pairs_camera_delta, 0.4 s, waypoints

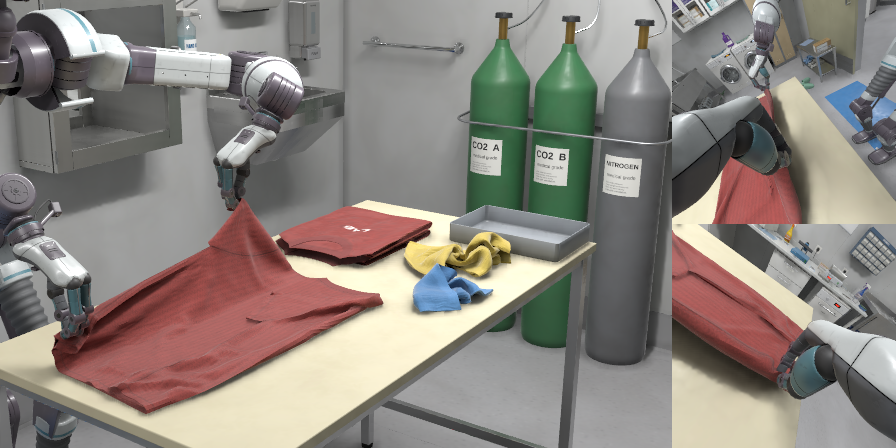R -487 186 1746, 0 96 29, 81 17 -57, 0, tips 22 54 151, 30 72 154, 5 68 153. L -228 -53 2101, -10 93 36, 57 -25 78, 0, tips 20 -49 153, 26 -61 154, 5 -62 155. Base. Camera 764, 0 -96 -29

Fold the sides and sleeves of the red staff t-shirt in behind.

R: position x=+14 y=-2 z=-12 rotation rx=+0.0 ry=+0.0 rz=-0.1 thumb thumb_x=+2 thumb_y=+17 thumb_z=-8 index index_x=-1 index_y=-17 index_z=-7 middle middle_x=+1 middle_y=-6 middle_z=-3 | L: position x=+48 y=+1 z=-36 rotation rx=+1.2 ry=-0.3 rz=+1.3 grip=+1 thumb thumb_x=+5 thumb_y=-27 thumb_z=-11 index index_x=+3 index_y=+17 index_z=-7 middle middle_x=+2 middle_y=+10 middle_z=-5
